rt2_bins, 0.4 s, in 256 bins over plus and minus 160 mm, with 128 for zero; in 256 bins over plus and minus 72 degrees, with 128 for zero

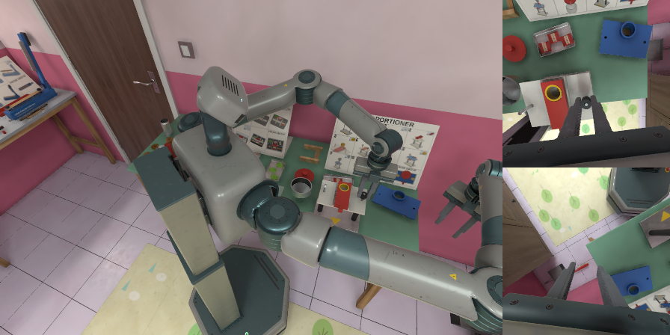R 610 -469 198, 0 0 -100, 8 100 0, 49. L 510 -216 187, 0 0 -100, 57 -82 -1, 21. Base. Camera -127 -495 987, 34 60 -73, 83 -56 -7

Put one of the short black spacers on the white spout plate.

0 128 128 128 128 128 128 157 128 128 120 128 128 128 254 128 128 128
